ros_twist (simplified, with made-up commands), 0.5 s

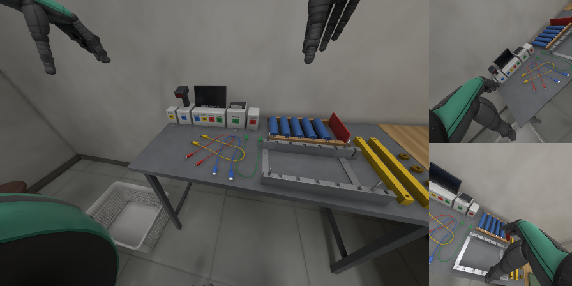R 550 19 1211, 0 0 -100, 100 0 0, 96, tips 15 -12 123, 21 106 124, 4 106 125, -13 107 122, -28 104 102. L 353 487 1225, 0 0 -100, -100 0 0, 96, tips 15 12 123, 21 -106 124, 4 -106 125, -13 -107 122, -28 -104 102. Base. Head 26 30. Camera 154 38 1263, 68 39 -62, 44 -90 -8

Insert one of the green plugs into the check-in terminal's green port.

right_twist: {linear: {x: -0.001, y: 0.000, z: 0.001}, angular: {x: 0.00, y: 0.00, z: 0.00}}
right_gripper: {position: 0.096}
right_thumb: {thumb_x: 0.000, thumb_y: 0.000, thumb_z: 0.000}
right_index: {index_x: 0.000, index_y: 0.000, index_z: 0.000}
right_middle: {middle_x: 0.000, middle_y: 0.000, middle_z: 0.000}
right_ring: {ring_x: 0.000, ring_y: 0.000, ring_z: 0.000}
right_little: {little_x: 0.000, little_y: 0.000, little_z: 0.000}
left_twist: {linear: {x: -0.001, y: 0.000, z: 0.001}, angular: {x: 0.00, y: 0.00, z: 0.00}}
left_gripper: {position: 0.096}
left_thumb: {thumb_x: 0.000, thumb_y: 0.000, thumb_z: 0.000}
left_index: {index_x: 0.000, index_y: 0.000, index_z: 0.000}
left_middle: {middle_x: 0.000, middle_y: 0.000, middle_z: 0.000}
left_ring: {ring_x: 0.000, ring_y: 0.000, ring_z: 0.000}
left_little: {little_x: 0.000, little_y: 0.000, little_z: 0.000}
cmd_vel: {linear: {x: 0.137, y: 0.065}, angular: {z: -0.011}}
head: {pan: 0.00, tilt: 0.00}
